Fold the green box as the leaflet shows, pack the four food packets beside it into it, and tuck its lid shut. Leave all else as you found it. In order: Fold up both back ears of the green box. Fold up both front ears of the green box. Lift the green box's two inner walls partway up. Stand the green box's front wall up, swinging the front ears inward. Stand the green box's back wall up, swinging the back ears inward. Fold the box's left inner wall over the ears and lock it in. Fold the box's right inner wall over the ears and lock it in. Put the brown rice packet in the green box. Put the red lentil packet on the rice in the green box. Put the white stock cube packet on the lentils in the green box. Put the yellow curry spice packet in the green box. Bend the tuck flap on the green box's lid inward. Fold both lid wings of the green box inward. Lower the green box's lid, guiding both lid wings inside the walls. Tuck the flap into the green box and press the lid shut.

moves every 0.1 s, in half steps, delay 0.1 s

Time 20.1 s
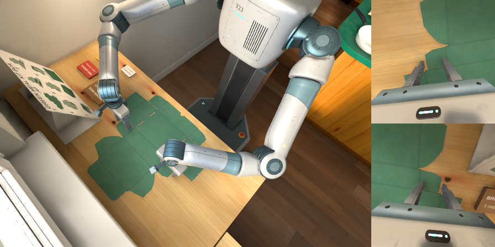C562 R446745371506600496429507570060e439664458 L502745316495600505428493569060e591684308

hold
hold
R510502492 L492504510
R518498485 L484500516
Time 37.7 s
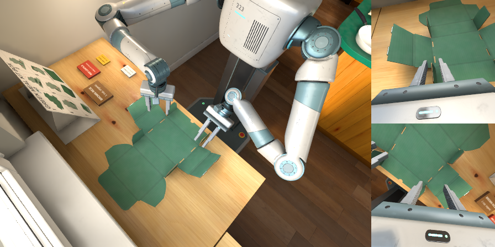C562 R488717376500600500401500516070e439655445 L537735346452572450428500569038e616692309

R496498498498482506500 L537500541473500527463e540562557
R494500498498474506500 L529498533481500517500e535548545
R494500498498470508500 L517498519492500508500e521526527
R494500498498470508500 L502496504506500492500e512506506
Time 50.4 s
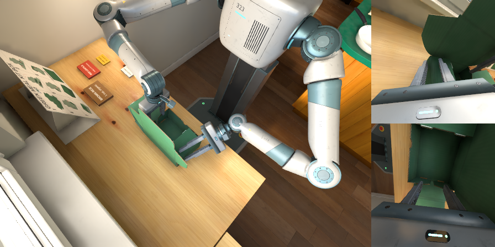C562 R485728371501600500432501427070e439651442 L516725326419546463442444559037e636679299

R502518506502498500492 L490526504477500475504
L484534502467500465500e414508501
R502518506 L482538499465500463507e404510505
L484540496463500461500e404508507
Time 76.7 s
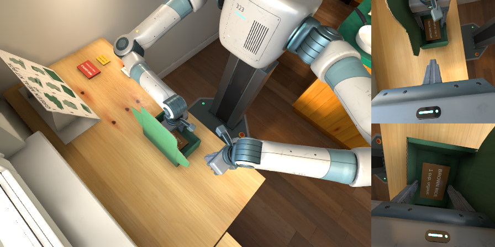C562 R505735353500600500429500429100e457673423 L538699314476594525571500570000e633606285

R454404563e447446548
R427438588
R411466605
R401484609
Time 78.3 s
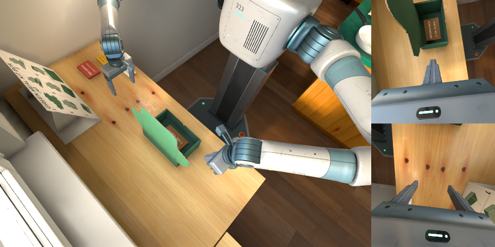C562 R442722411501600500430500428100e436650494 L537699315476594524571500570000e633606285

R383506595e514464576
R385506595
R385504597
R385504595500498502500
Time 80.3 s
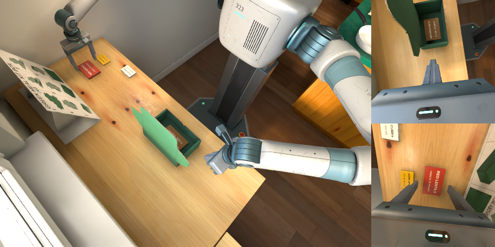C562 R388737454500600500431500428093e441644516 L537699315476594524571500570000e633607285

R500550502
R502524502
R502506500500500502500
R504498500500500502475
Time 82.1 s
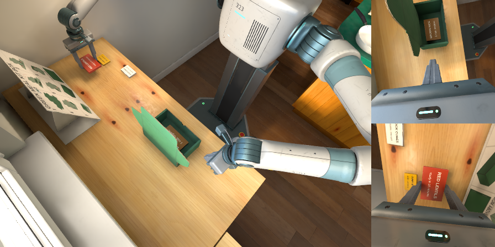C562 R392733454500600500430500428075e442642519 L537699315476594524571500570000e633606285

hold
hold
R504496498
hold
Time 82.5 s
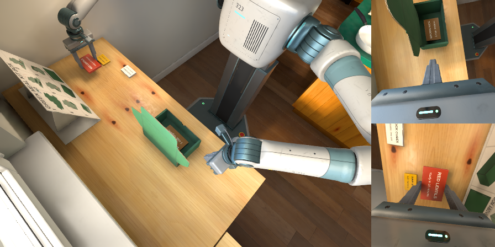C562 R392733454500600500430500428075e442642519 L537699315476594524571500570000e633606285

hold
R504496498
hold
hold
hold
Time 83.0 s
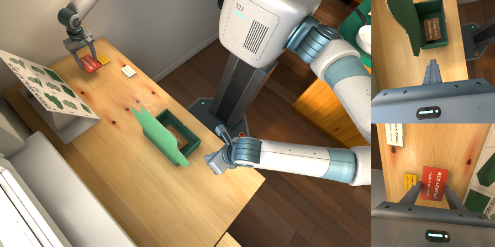C562 R392733453500600500430500428075e442642519 L537699315476594524571500570000e633606285

R529476479
R553458456
R578440434
R592434423
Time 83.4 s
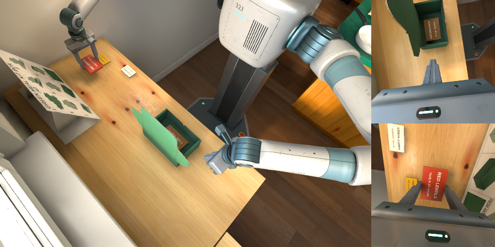C562 R398729448499600500430499428075e442641519 L537699315476594524571500570000e633606285

R600442417
R607454413
R613472411e481512451
R615484409e480518441
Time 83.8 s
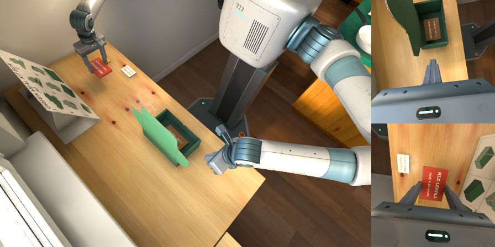C562 R413721436499600500430499428075e441641517 L537699315476594524571500570000e633606285

R615492409500500498500e478522431
R617496411
R615496411
R617496411
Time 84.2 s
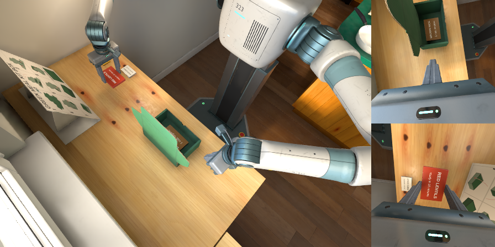C562 R431720421499600500430500429075e438644507 L537699315476594524571500570000e633607285

R617498411
R617498411
R615498409
R615496409
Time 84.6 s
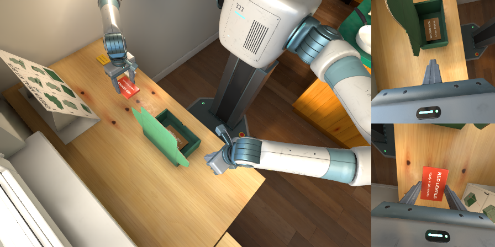C562 R450720406500600500430500429075e435650492 L537699315476594524571500570000e633606285

R615496411e502534372
R615496409e508532366
R613498409e516530362
R613498407
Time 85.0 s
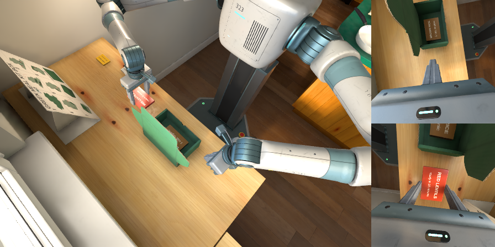C562 R468720391500600500430500429075e435656472 L537699314476594524571500570000e633607285

R609498403
R607498401
R603498399
R603498399498502500500
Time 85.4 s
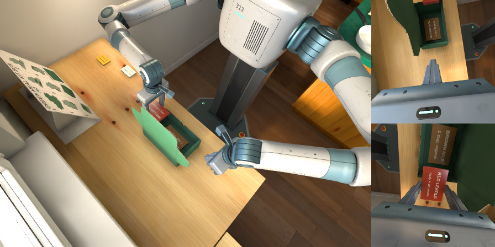C562 R486720375500600501430500429075e440661449 L538699314476594524571500570000e633606285

R601506399
R595520403
R574554422
R550586445
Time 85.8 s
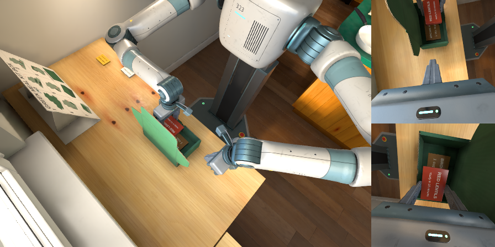C562 R503723357500600501429500429075e452666424 L538699314476594524571500570000e633606285

R525604471
R506598488498500500515
R498568498
hold
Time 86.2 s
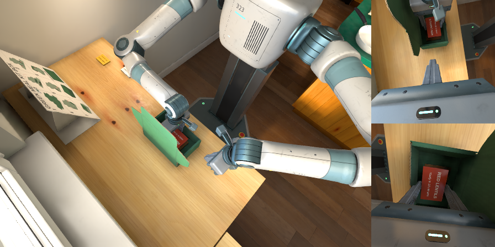C562 R506739353500600501429500429090e458674422 L538699314476594524571500570000e633606285

hold
hold
R500500502
hold
hold
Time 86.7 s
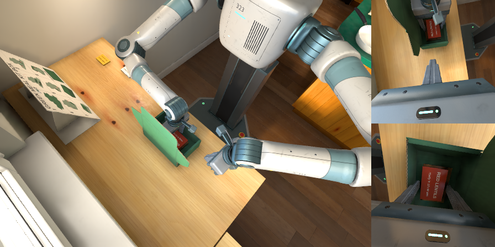C562 R506741353500600500429500429090e458674423 L538699314476594525571500570000e633606285

hold
hold
R498500504
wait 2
R498498504
hold
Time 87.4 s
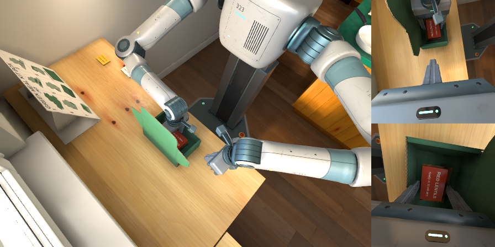C562 R506741353500600500429500429090e458675423 L538699314476594525571500570000e633606285

hold
hold
R502462504
R500424506
R489392520e470442495
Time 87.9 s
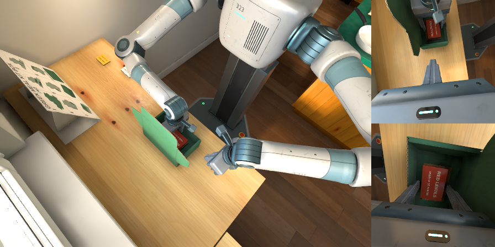C562 R506738353500600500429500429090e457674423 L538699314476594525571500570000e633606285

R473388539
R446412566
R425444588
R411472605
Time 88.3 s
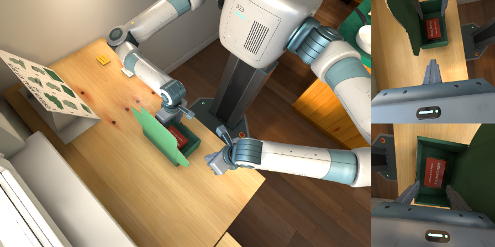C562 R499721362500600499429499429090e448664430 L538699314476594525571500570000e633606285

R405488613
R410496619
R418500626
R428504630
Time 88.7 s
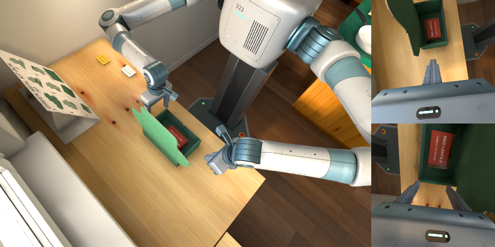C562 R486720377500600499429499429090e441662446 L538699314476594525571500570000e633607285

R434508634502500500497
R438510636
R438510636502500500496
R440510636
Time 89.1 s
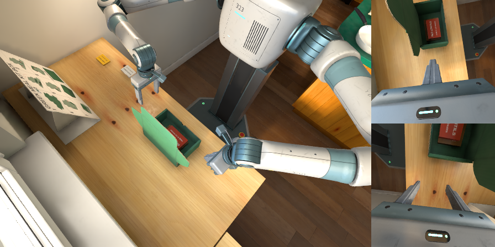C562 R474721399500600500429500429084e436658471 L538699314476594525571500570000e633607285

R440508636
R442508636
R440508636500498500496
R442510636
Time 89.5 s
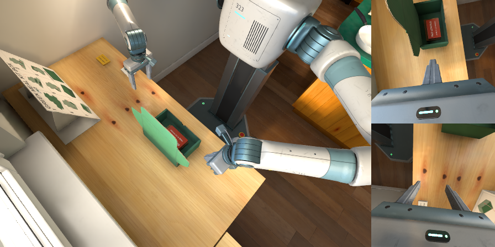C562 R464723421500600500430500429080e437652498 L537699315476594524571500570000e633607285

R438510636500498500497
R434516630
R428522622
R429530600
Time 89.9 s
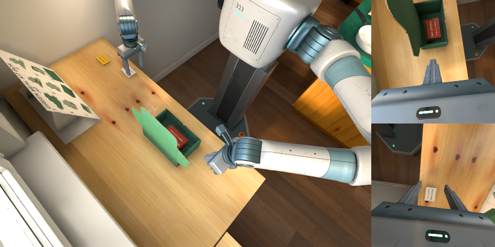C562 R454726442500600500430500428077e444642523 L537699315476594524571500570000e633607285

R436532578
R457524547
R477512523
hold
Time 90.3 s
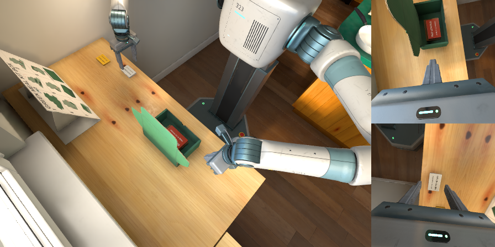C562 R444730454500600500430500428077e450635534 L537699315476594524571500570000e633607285

hold
hold
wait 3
R504500498
hold
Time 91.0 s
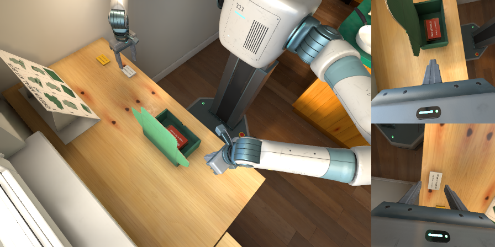C562 R443731455500600500430500428077e450634535 L537699315476594524571500570000e633607285

hold
hold
hold
R498532498
R494564496500502500490
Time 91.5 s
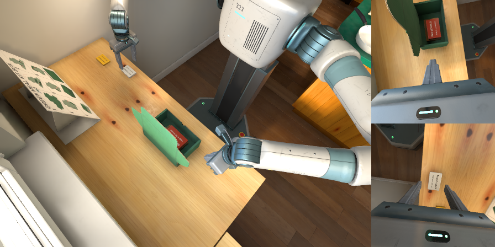C562 R443731455500600500430500428077e450635534 L537699315476594524571500570000e633607285

R494584496
R496576498
R498550500500500502500
hold
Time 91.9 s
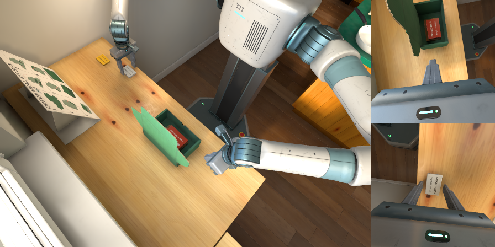C562 R442744454501600500430501429067e449640531 L537699315476594524571500570000e633607285

R502506500
R502500500500500502476
hold
R502498500500500500500
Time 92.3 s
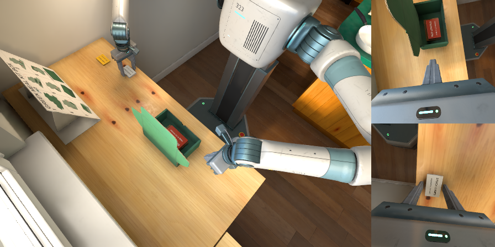C562 R442746454500600500430500429051e448641530 L537699315476594524571500570000e633607285

hold
R502496500
R502486500
R504470500
R516440498
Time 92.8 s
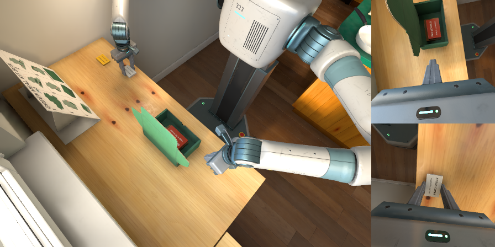C562 R442745454500600500430500429049e448641530 L537699315476594524571500570000e633607285

R530420499
R530430499
hold
hold
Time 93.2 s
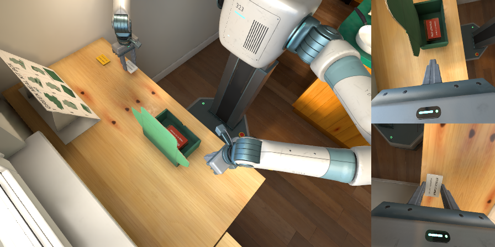C562 R446734454499600500430499429049e449637533 L537699315476594524571500570000e633607285

hold
hold
hold
R519478473e487508478
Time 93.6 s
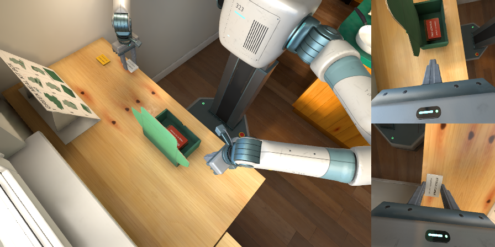C562 R446733454500600500430500429049e450637533 L537699315476594524571500570000e633607285

R534460443e473514455
R551444413e462528433
R557438398
R561444388
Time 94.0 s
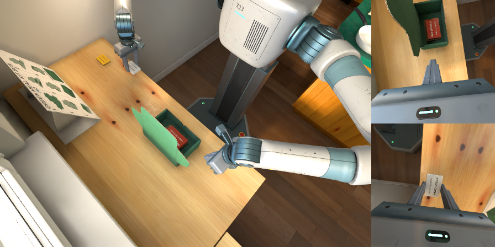C562 R451727444500600500430500429049e447638528 L537699315476594524571500570000e633607285

R561454382
R560470378
R560482374
R558490372
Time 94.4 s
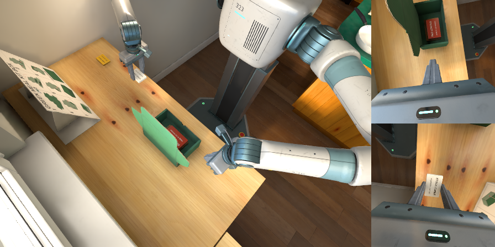C562 R462720422500600500430500429049e438649503 L537699315476594524571500570000e633606285

R558494370e481546339
R558496370e489538340
R558496370
R560498370
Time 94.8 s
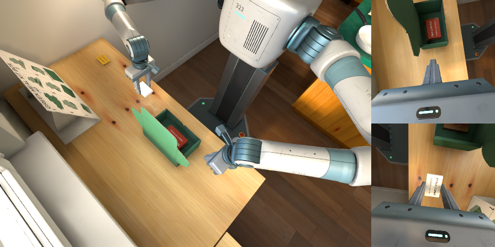C562 R471720401500600501430500429049e435656477 L537699314476594524571500570000e633606285

R562496372
R570498376498502500500
R577496382
R587498391
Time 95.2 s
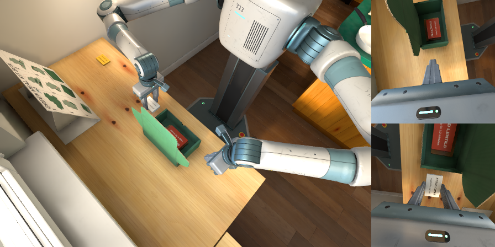C562 R480720383500600501430501429049e438659458 L538699314476594524571500570000e633606285

R593498395
R597500399
R597508401
R585536414
